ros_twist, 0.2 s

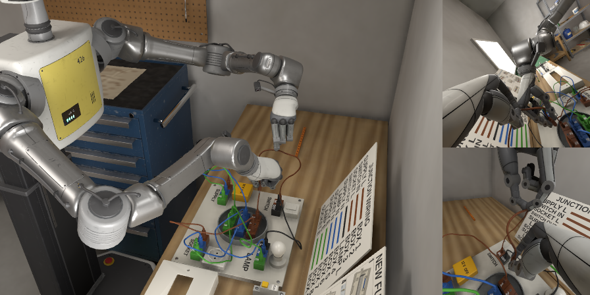R 650 75 166, -22 31 -93, 85 53 -2, 0, tips 17 38 134, 18 59 135, 7 48 69, -11 46 61. L 685 109 271, 8 -33 -94, -20 92 -34, 0, tips 19 -46 124, 19 -58 125, 7 -48 68, -12 -47 60. Base. Camera 912 -895 966, -30 77 -56, 94 35 -3

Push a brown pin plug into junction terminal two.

right_twist: {linear: {x: -0.017, y: -0.093, z: -0.047}, angular: {x: 0.00, y: -0.10, z: -0.30}}
right_gripper: {position: 0.000}
right_thumb: {thumb_x: 0.000, thumb_y: 0.000, thumb_z: 0.000}
right_index: {index_x: 0.000, index_y: 0.000, index_z: 0.000}
right_middle: {middle_x: 0.000, middle_y: 0.005, middle_z: -0.002}
right_ring: {ring_x: 0.000, ring_y: 0.000, ring_z: 0.000}
left_twist: {linear: {x: -0.047, y: -0.002, z: -0.126}, angular: {x: 0.00, y: 0.00, z: 0.00}}
left_gripper: {position: 0.000}
left_thumb: {thumb_x: 0.000, thumb_y: 0.000, thumb_z: -0.005}
left_index: {index_x: 0.000, index_y: 0.000, index_z: 0.000}
left_middle: {middle_x: 0.000, middle_y: 0.000, middle_z: 0.000}
left_ring: {ring_x: 0.000, ring_y: 0.000, ring_z: 0.000}
cmd_vel: {linear: {x: 0.000, y: 0.000}, angular: {z: 0.00}}
